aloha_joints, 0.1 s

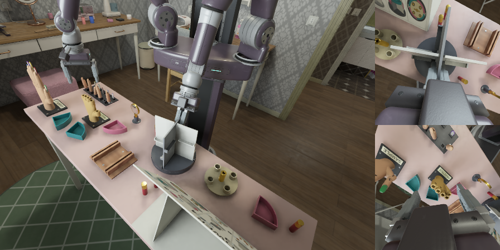R joints 56 28 22 108 0 22 97, 260 -481 202, 0 0 -100, -46 89 0, 94. L joints -45 6 73 89 -129 20 161, 354 -21 147, 47 -9 -88, -19 -98 0, 9. Torso joints 784. Base. Camera 871 96 618, -74 -12 -66, -24 97 9
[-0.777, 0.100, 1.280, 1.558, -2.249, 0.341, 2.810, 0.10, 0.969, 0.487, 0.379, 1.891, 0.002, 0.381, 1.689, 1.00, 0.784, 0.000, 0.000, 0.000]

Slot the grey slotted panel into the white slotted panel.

[-0.781, 0.108, 1.273, 1.559, -2.235, 0.344, 2.808, 0.32, 0.970, 0.486, 0.379, 1.891, 0.002, 0.383, 1.689, 1.00, 0.784, 0.000, 0.000, 0.000]
